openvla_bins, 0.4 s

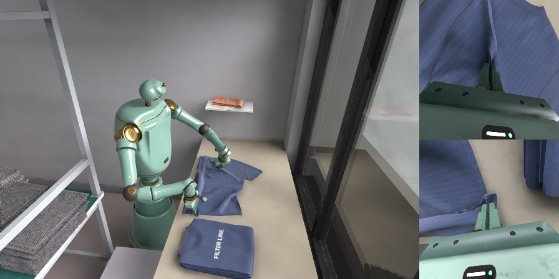R -88 418 1454, 12 81 58, -23 59 -77, 4. L 76 212 1849, -13 60 79, 95 -14 26, 4. Base. Camera 1877, 1 -88 -47

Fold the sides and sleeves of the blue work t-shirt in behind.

128 120 122 128 128 128 14 127 116 124 128 128 128 13 128 128 128
